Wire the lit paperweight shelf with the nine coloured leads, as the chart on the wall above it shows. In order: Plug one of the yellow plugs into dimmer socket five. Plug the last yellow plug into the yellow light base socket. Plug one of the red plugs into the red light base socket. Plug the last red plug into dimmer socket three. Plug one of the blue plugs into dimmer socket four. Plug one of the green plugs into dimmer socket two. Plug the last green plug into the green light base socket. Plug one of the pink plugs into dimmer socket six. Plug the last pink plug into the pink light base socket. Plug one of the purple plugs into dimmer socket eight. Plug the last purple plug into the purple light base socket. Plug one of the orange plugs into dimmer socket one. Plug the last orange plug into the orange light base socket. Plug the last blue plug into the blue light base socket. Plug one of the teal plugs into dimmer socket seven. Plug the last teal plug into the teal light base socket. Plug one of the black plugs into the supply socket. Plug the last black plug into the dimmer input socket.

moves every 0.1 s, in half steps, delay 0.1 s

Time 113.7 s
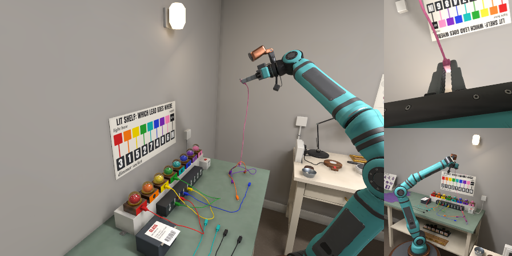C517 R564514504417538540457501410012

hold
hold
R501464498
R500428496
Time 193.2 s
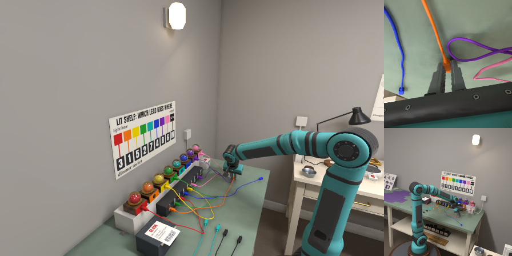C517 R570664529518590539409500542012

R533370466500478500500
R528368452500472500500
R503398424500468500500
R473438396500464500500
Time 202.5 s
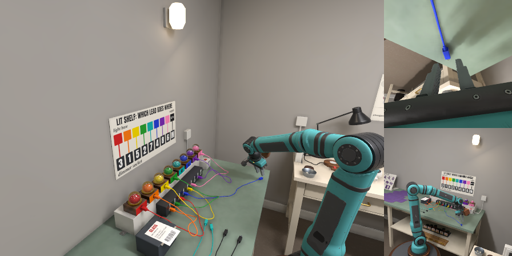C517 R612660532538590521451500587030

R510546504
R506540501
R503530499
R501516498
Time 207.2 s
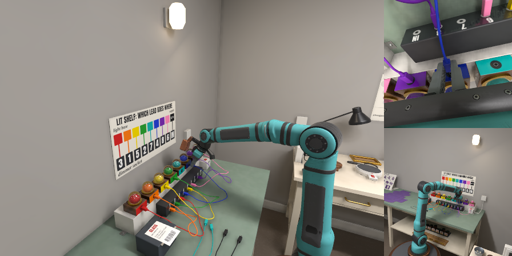C517 R503644530460590519457500410012

R483498508
R482500510
R485500509
hold
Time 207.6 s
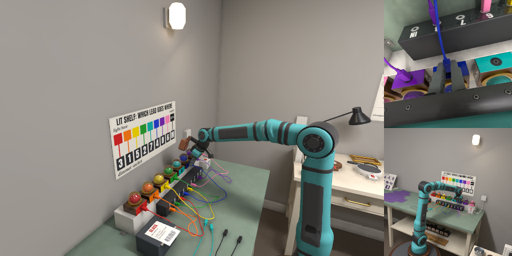C517 R501644531461590518457500410012

hold
R497498501502502501510
R501498498502502501511
R504498498
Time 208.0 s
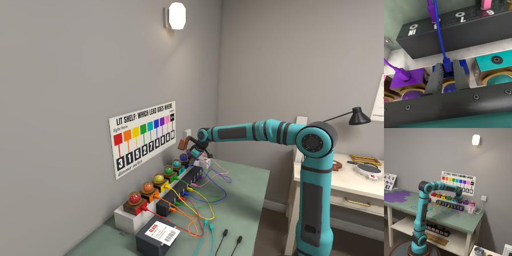C517 R500644531461590519456500410023

R509490494
R517476487
R526464474
R538460439502508501500
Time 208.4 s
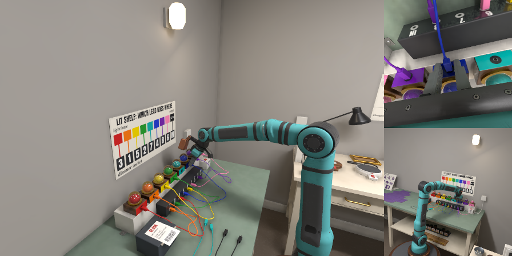C517 R502641529461590519456500410023

R544468403502520501507
R545488368501532503500
R540506350501542503500
R533520341501550503500
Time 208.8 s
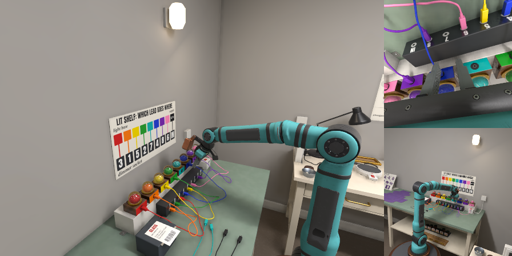C517 R508638514463589525446500416030

R533528339502554501500
R531530338502558501500
R531530338501562503500
R532528340501562503500
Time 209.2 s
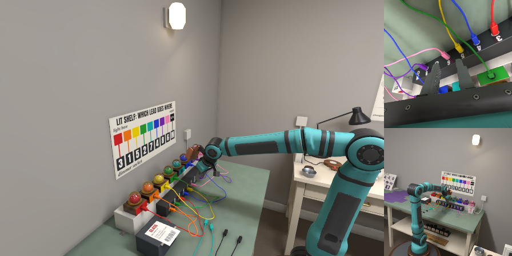C517 R514644484473589537420501440030

R530528344502562504500
R531528345502560501500
R531530342502558501500
R531530342500552500500
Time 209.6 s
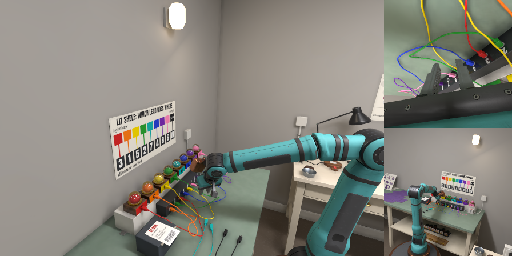C517 R518648461484588545405500467030

R530530347500546500500
R527530363500534500500
R522530386499524497500
R518532419499514497500
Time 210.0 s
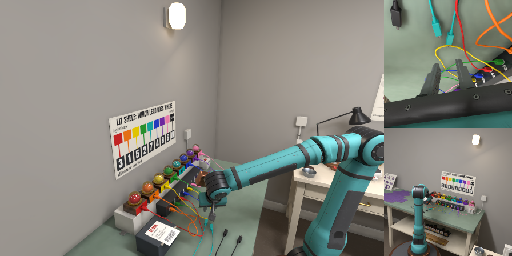C517 R523654435496587550400499493030

R511532448
R507522474
hold
hold
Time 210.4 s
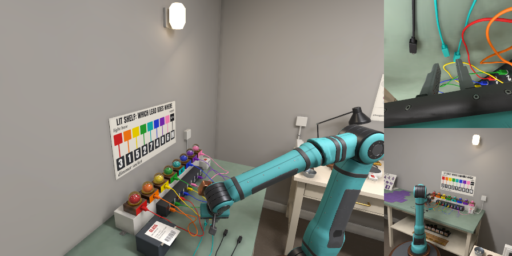C517 R525658429498587550400500496030

hold
hold
R502512504497500501489
R502528508
R504542509
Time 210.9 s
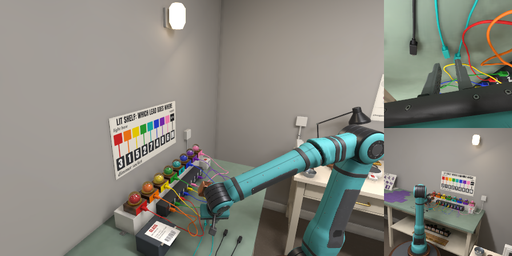C517 R525660429498587548400500496019

R504546509
R503538507
R502526504
R502514501
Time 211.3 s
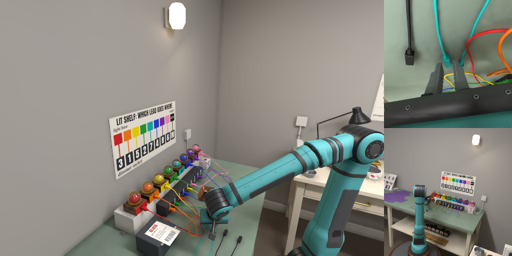C517 R525667430498588548400500496019

R503506499
R503502499
hold
R501498498498500499481
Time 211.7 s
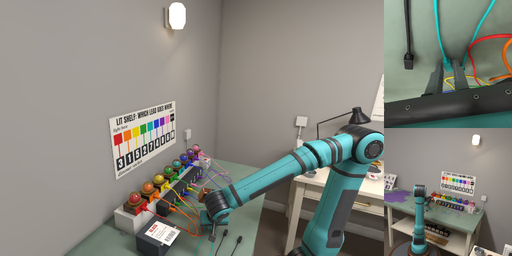C517 R525668430498588548400500496019

hold
hold
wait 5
R504498500
hold
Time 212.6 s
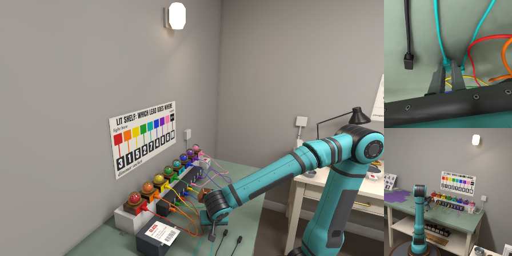C517 R525668430499588548400501496012

hold
hold
R502476501
R505450503
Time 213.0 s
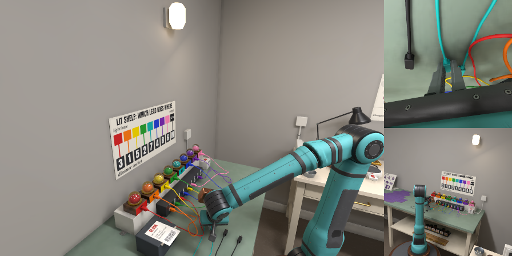C517 R525667430499588548400501496012

R511414509501494503500
R522392518502486501500
R540384542502476501500
R563396565500470500500
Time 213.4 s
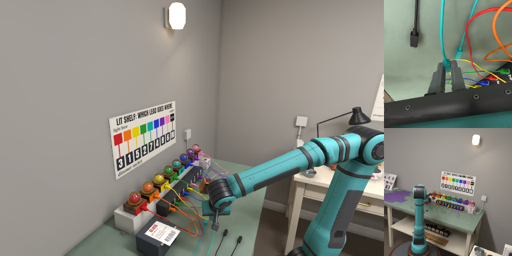C517 R528652433495588548401500489012

R583426590502464501500
R594458602502462501500
R585482605503462499500
R569492600503464499500
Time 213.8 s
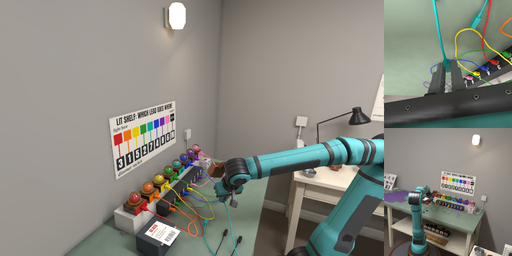C517 R541643449485588545405500469012

R552496598504466500500
R535498598503466502500
R522498601503466502500
R511498603502466501500
